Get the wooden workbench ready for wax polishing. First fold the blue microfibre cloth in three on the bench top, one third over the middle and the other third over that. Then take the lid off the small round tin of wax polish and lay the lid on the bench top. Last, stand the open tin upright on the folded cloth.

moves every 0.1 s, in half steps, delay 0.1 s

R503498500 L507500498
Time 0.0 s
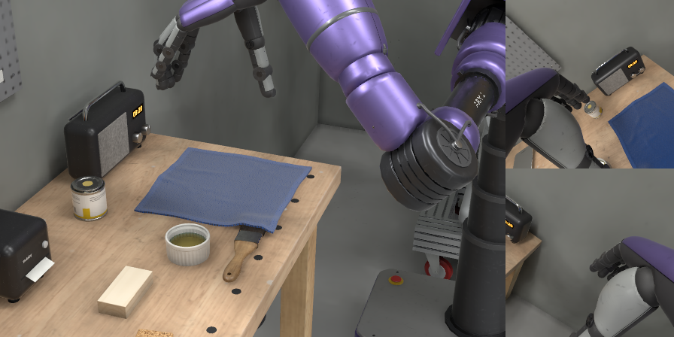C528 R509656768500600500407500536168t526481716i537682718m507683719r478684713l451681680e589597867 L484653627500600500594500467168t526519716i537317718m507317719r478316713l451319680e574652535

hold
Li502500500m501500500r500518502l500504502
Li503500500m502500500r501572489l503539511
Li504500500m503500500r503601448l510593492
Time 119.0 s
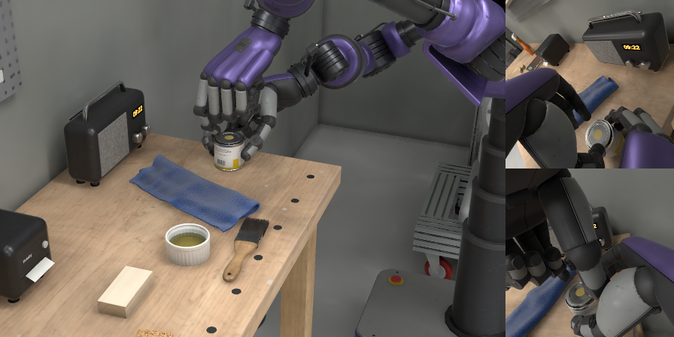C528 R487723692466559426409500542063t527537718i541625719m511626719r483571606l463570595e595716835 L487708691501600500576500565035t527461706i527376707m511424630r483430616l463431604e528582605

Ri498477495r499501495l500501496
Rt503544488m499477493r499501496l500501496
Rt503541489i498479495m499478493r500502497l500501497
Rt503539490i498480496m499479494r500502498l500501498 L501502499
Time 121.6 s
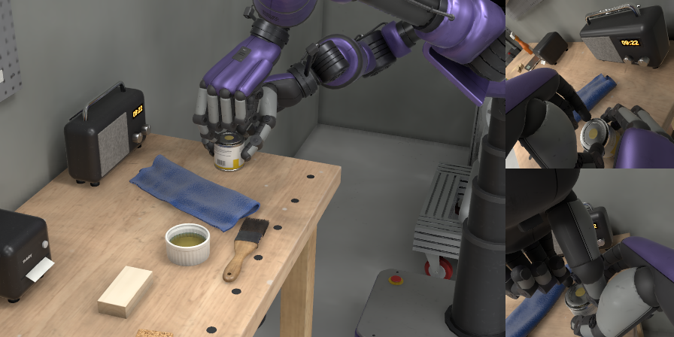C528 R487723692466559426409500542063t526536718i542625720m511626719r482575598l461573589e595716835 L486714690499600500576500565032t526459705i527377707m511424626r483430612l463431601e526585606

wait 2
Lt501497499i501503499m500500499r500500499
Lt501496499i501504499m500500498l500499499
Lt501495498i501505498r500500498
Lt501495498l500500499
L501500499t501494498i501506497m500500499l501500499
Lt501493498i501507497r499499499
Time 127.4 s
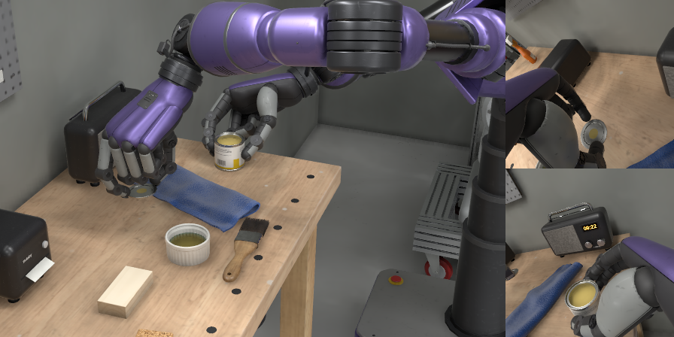C528 R487723692466559427409500542063t526536718i541624719m511626719r482575598l461573589e595716835 L440716626502600501577497564031t528457702i527379704m511421609r482424598l461427589e548607558

L500558497
L503544500
L504528501
L504514501
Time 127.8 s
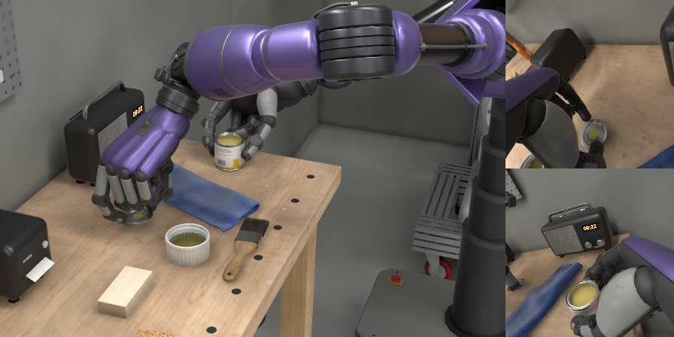C528 R487723692466559427409500542063t527536718i541624719m511626719r482575598l461573589e595716835 L439729623501600500576499565031t528457702i527379704m511421609r482424598l461427589e546610560

L503506500
Rt502541490m500480494 L503504500
hold
hold
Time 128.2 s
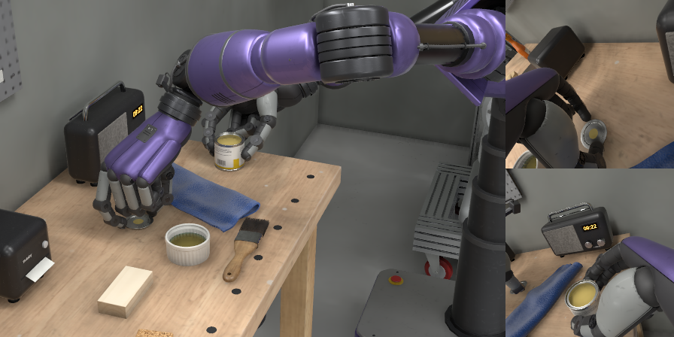C528 R487723692466559426409500542063t526536718i541624719m511626719r482575598l461573589e595716835 L439731624500600500576500565031t528457702i527379704m511421609r482424598l461427589e545610560

Rt502540490i498480495 L503498497
hold
Rt502538490m499481494 Lt500492498i501508498m500500502r500501501l501501501
L501494499t499496500i500504500m500502509r500500505l502503506
L501492499t498500502i500498503m500502515r500506510l502504511
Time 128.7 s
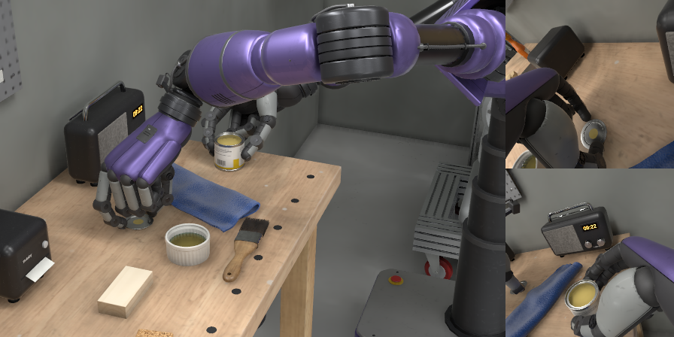C528 R487723692466559426409500542063t526536718i541624719m511626719r482575598l461573589e595716835 L439732624499600500576500565031t528457702i527379704m511421610r482425598l461427589e545611560

Rt502540490 Lt498504503i499496503m499498513r500503508l501503511
L504494499t496508506i499494505m499500510r500501504
L504488499t500504504i499497504m500501506r500500504l501500503
L503482497t499503503i500498503m500501502l501500503
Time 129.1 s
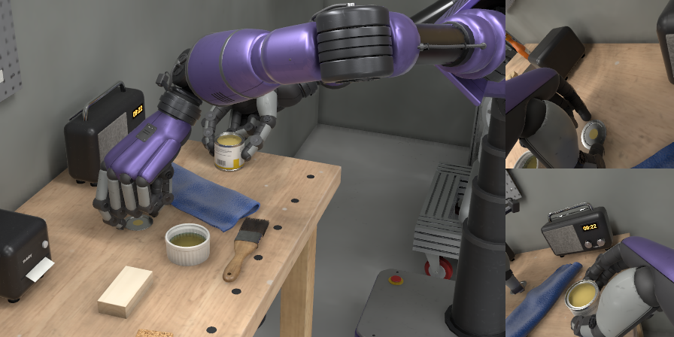C528 R487723692466559426409500542063t526536718i541624719m511626719r482575598l461573589e595716835 L439731624499600500576500565036t525461706i527375708m511422627r483429609l462431602e545610560

L503478497t502497499m500500501r500500504
L503468497i500501499r500500504
L504458499t501500500
L503464500r500501502
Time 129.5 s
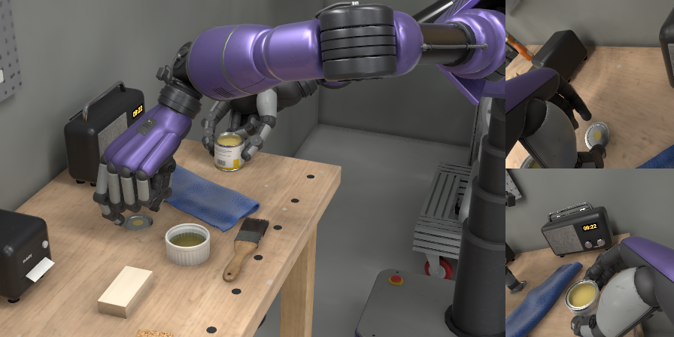C528 R487723692466559426409500542063t526536718i541624719m511626719r482575598l461573589e595716835 L439726624499600500576501565036t527460708i527373711m511424630r483429614l462431604e547609559

L501482499
hold
hold
hold
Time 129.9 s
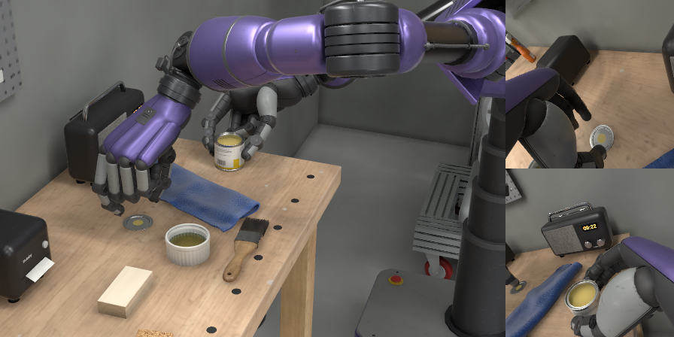C528 R487723692466559426409500542063t526536718i541624719m511626719r482575598l461573589e595716835 L439722624499600500576500565037t527462709i526374710m511424630r483430616l463431605e548608559

R504484499e482472513 L503480500e479496522
R503468497e468448519 L503462500
R501438493e463442509 L504434499
R501420482501498499500e462440494 L506410497
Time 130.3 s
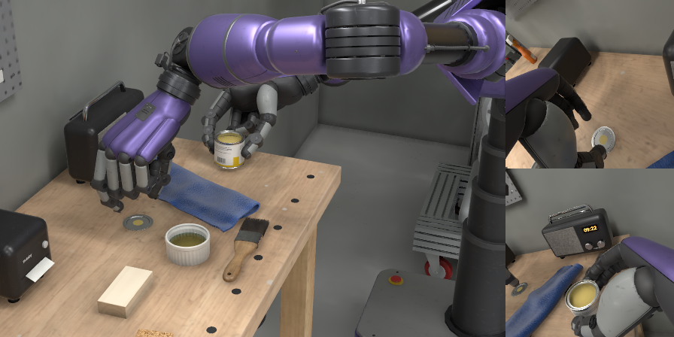C528 R487720692466558426409500542063t525536718i541624719m511626719r482575598l461573589e591711837 L439718624499600500576501565037t527462709i526374710m511424630r483430616l463431605e548608558

R499434449503494497500e446414481 L515396490
R492462417503490500500t505540490m500480494e434386470 L528400480
R489484403501490501500e439378460 L548418465
R490488401501492501500e450386448 L567432454
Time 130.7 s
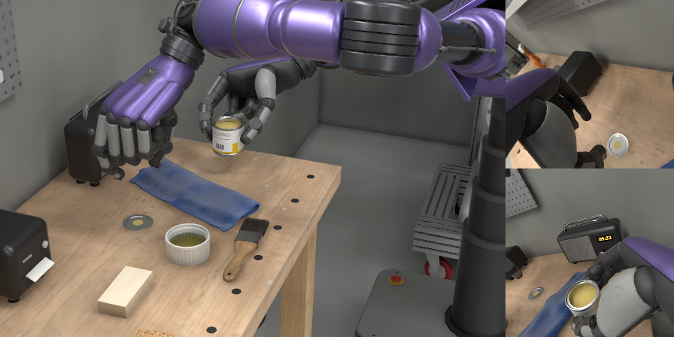C528 R486708681469559425408501538063t525536718i541624719m511626719r482575598l461573589e580693833 L441697622498600500576501565037t527462709i526374710m511424630r483430616l463431605e555606553

R491488405501492501500e466424434 L580440449
R491488405501492501500e483464422 L583444446
R490494404500492500500e493484418 L581448445
R491496408499494501500e499494418 L578448445
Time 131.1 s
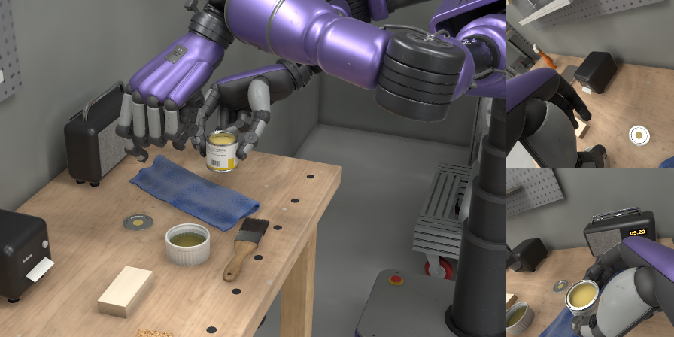C528 R483707659475559423405501531063t526536718i541624719m512626719r482575598l461573589e572675817 L457683612496600501576502565037t527462709i526374710m511424630r483430616l463431605e569619539

R496518435500496503500e505512441 L577448446
R501538467e509530467 L571452452
R500548492e513540490 L555466467
R501542501e511540500 L535478478
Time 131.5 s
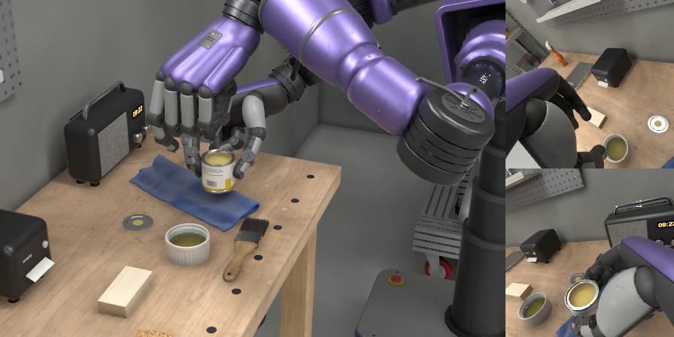C528 R482711643479560423404501527063t526536718i541624719m512626719r482575598l461573589e572675804 L472672601495600502576502565037t527462709i526374710m511424630r483430616l463431605e579640532

R503530503e513540501 L518488490
R504522501e513538498
R503512500 L504498499
R501506501
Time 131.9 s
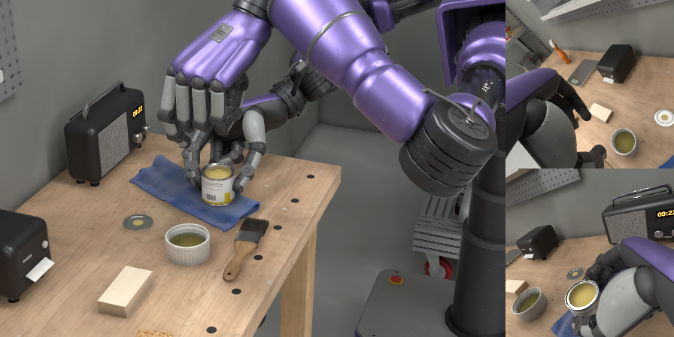C528 R481719643478559422404500527063t526536718i541624719m512626719r482575598l461573589e575682803 L477669598498600501576501565037t527462709i526374710m511424630r483430616l463431605e579643532

R503502500
hold
hold
hold
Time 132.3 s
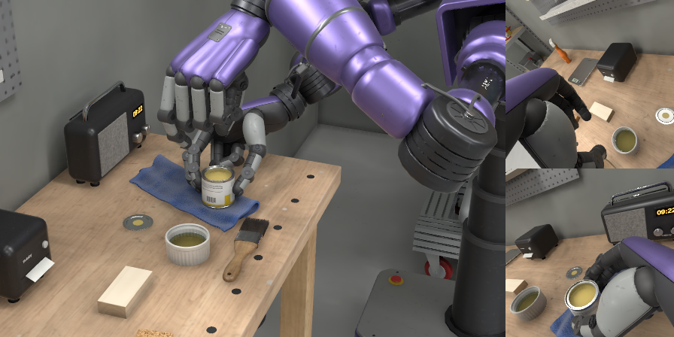C528 R481720644478559422404500528063t526536718i542624719m512626719r482575598l461573589e575683803 L477669598500600500576500565037t527462709i526374710m511424630r483430616l463431605e579641532

Rt503530494i498485497m499485496
Rt501510499i499495499m500495499
Rt500499500i500501500m500501500l500500501
Rt500498500i500502500m500502500l500500501
Rt500498500i500503500m500503500l501500500
Rt500497500i500504500m500504500l501500500
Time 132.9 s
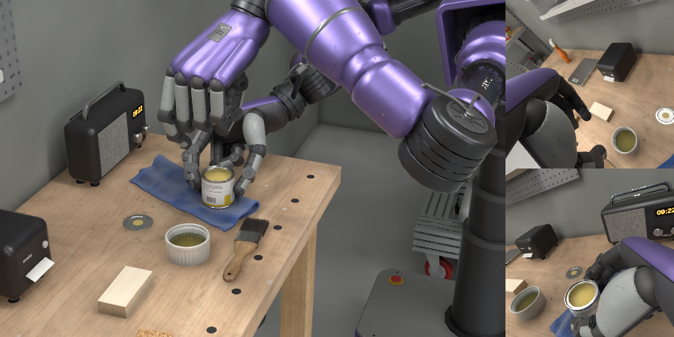C528 R481720644478559423404500528068t527533718i542627719m512628720r482575598l460573589e575683803 L477669598500600500576500565037t527462709i526374710m511424630r483430616l463431605e579641532

Rt500490500i500512500m500511500r501496505l502497506
Rt500483500i500519500m500518500r501497511l501499506
Rt500485500i500518500m499517500r500497511l501498506
Rr500499503l502496506
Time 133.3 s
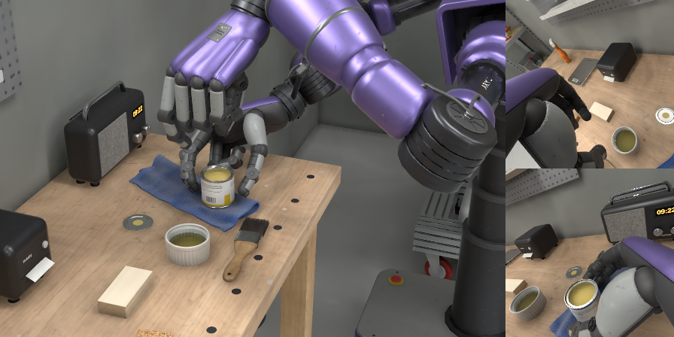C528 R481720644478559423404500528099t527519718i542644720m512644720r483571607l462571595e575684803 L477669598500600500576500565037t527462709i526374710m511424630r483430616l463431605e579641532

Rr500500504l502497506
Rr500500504l501499506
Rl500500503
R504494507r500500503l500500502
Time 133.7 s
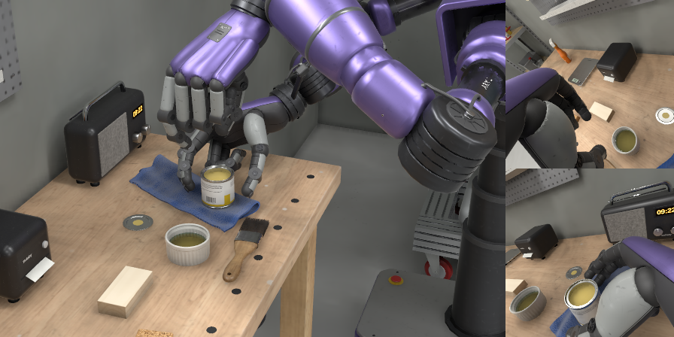C528 R481720643478559423404500528110t527514718i542650719m511650720r483571613l463568603e575683803 L477669598500600500576500565037t527462709i526374710m511424630r483430616l463431605e579641532

R506488517r500500503
R509480531
R515474542e495492548
R518470548e495488557
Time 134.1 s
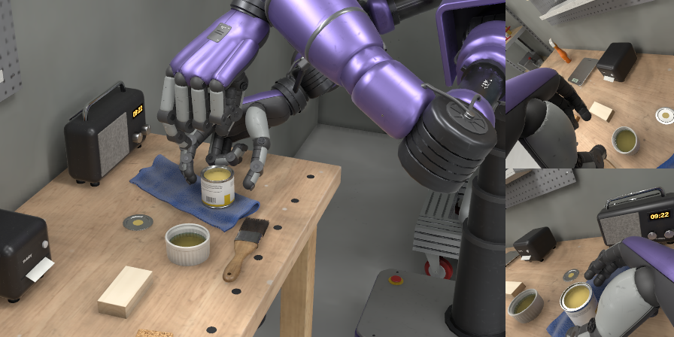C528 R483717649477559423404500529110t527514718i542650719m511650720r483571616l463568604e575684807 L477669598500600500576500565037t527462709i526374710m511424630r483430616l463431605e579641532

R518466551e495486559
R519460561e495482571
R521452570e498478582
R525448580e501474590
